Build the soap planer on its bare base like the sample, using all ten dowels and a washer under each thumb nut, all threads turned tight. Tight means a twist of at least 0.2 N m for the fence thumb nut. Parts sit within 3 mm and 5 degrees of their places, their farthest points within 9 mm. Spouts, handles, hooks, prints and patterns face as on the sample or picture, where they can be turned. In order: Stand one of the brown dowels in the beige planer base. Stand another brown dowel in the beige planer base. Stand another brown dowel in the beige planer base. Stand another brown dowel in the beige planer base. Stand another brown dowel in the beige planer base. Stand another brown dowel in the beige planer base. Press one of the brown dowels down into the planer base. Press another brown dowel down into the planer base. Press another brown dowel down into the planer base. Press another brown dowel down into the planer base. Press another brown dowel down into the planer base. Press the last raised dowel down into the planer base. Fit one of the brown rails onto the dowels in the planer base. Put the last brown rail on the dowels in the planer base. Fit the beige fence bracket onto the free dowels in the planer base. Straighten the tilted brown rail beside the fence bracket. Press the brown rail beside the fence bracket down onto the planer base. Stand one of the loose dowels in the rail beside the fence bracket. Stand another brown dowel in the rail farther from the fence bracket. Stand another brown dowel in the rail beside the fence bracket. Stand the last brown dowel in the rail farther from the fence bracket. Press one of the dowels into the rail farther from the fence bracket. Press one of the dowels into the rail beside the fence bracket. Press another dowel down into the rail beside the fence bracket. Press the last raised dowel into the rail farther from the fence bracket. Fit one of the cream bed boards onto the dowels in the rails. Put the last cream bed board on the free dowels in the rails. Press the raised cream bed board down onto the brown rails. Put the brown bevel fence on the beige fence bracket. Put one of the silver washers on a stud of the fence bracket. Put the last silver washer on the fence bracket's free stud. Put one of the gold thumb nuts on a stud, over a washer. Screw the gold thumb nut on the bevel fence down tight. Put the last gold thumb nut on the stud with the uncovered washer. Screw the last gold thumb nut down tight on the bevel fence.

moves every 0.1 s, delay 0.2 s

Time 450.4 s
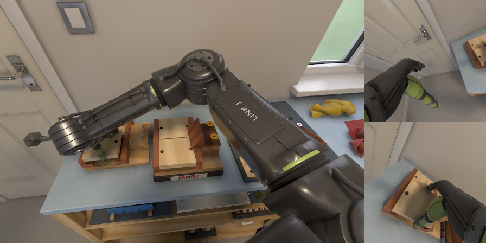C543 R437608339496599514489486598096t515489623i523603625m506601626r490543556l478542551e513541329 L376549294501600500545500411096t515512623i521394624m504394625r487393622l472396602e373539208

R502502500
R502502500
R502501500
R502501500
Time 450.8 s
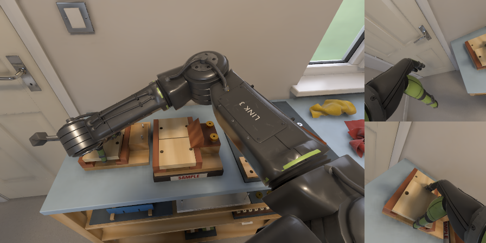C543 R437610339492599513490486598096t515489623i523603625m506601626r490543556l478542551e515543330 L376549294501600500545500411096t515512623i521394624m504394625r487393622l472396602e373539208

R502501499
Rt503533504i499489503
R501499500
R501499500
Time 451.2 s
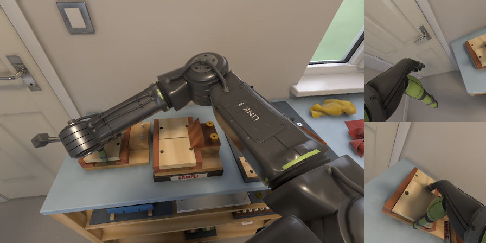C543 R438611339493599513490486598096t515489624i523603625m506601626r490543556l478542551e515543330 L376549294501600500546500411096t515512623i521394624m504394625r487393622l472396602e373539208

hold
Rt500533504
R501499499
R501500499
R501501500
R501501500
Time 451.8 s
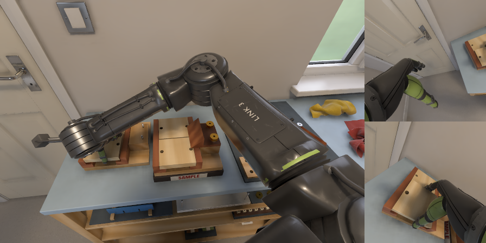C543 R438611339493599513490486598096t516490624i523603625m506601626r490543556l478542551e514544330 L376549294501600500545500411096t515512623i521394624m504394625r487393622l472396602e373539208

R502501499
R502502500
hold
hold
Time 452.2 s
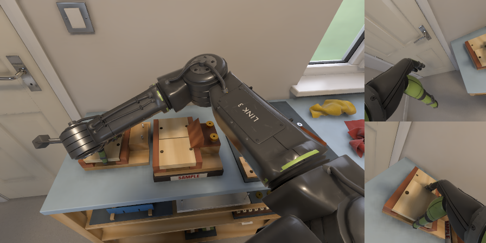C543 R437612339492599514489486598096t515489624i523603625m506601626r490543556l478542551e514544330 L376549294501600501545500411096t515512623i521394624m504394625r487393622l472396602e372539209

Rt500524504i500491502m500488501
Rt500508502i500497501m500496501
Rt500499500i500501500m500501500
Ri500502500m500502500
Rm500501500
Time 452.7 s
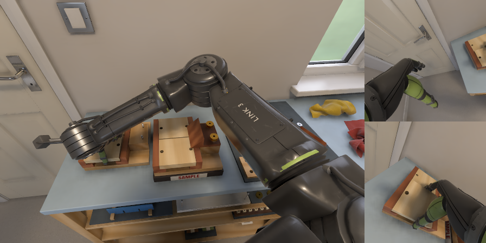C543 R438612339492599514489486598096t515487623i524604625m506602626r490543556l478542551e514544330 L376549294501600500545500411096t515512623i521394624m504394625r487393622l472396602e373539209

Rt500502501
hold
R501498499t500503501
R501490499t500504501
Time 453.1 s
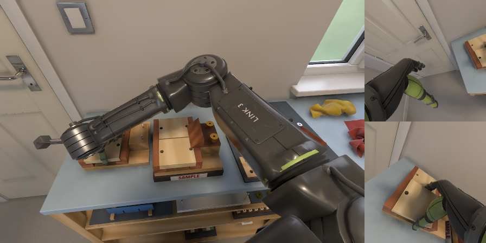C543 R438612339493599513490486598096t515486622i524605624m506603626r490543556l478542551e514544330 L376549294501600500545500411096t515512623i521394624m504394625r487393622l472396602e373539208

R501480500
R500471501501498500500t500503501e504482499
R498468501501494500500t500501500m500502500r500499501l500499501e505481499
R494475503502489500500t500499500m500503500r500499502e506486500
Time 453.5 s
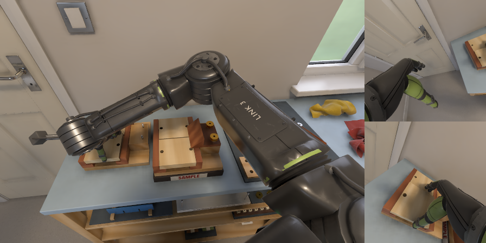C543 R438605339492599514489485598096t515490624i524605624m506603626r490543556l478542551e516540330 L376549294501600500545500411096t515512623i521394624m504394625r487393622l472396602e373539208

R491485507503484500500t500498499i500501500r500498506l500499504e509492502
R490491508504481500500r500499504l501497505
R490494508504480500500l501498506
R490495508504481500500t500499500m500500499r500498503
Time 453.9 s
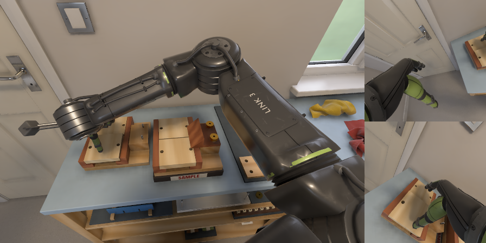C543 R433598342490598516468482593096t516489623i524606624m506606626r490541561l478540554e520536331 L376549294501600500546500411096t515512623i521394624m504394625r487393622l472396602e373539208

R490496507504481500500r500498503l500501503
R490497507504481501500r500499503l500500502
R490499508504481501500r500500502e508501503
R492500508503483501500
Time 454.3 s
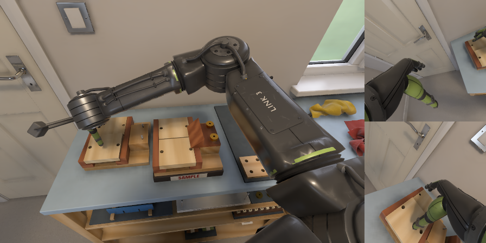C543 R428596345485597518442477578096t515488623i524606624m506606625r490539564l478539559e524537332 L376549294501600500545500411096t515512623i521394624m504394625r487393622l472396602e372539208

R493501506503485502500r500501501
R495505504502488502500r500501501
R496508503502492501500
R498508501501496501500
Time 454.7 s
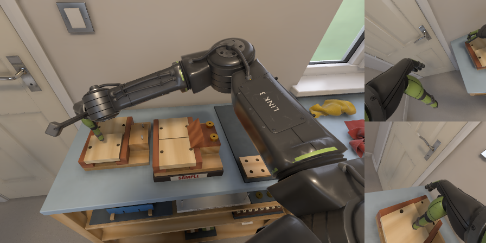C543 R424598348479596518427473562096t515488623i524606624m506606625r490540565l478539559e527538334 L376549294501600500545500411096t515512623i521394624m504394625r487393622l472396602e372539208

R500507500
hold
hold
hold
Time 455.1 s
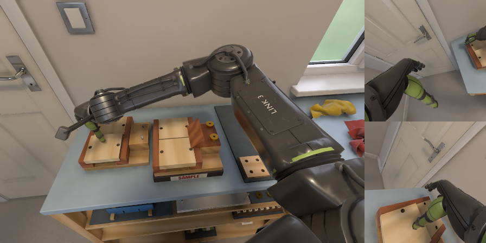C543 R423601349478596518425472559096t515488623i524606624m506606625r490540566l478539559e527541334 L376549294501600500545500411096t515512623i521394624m504394625r487393622l472396602e372539208

hold
hold
R501499499
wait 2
R501502500
R501505500
R501507501
R501507501
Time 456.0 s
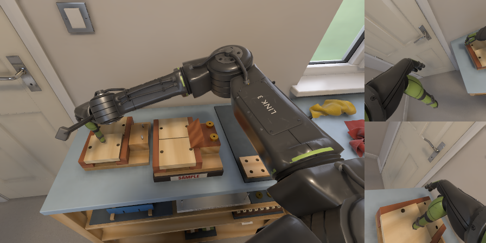C543 R423602349478596518425472559096t515488623i524606624m506606625r490540566l478539559e527542334 L376549294501600500545500411096t515512623i521394624m504394625r487393622l472396602e372539208

R501506500499500500500
R501504500
R501504500
R501505500
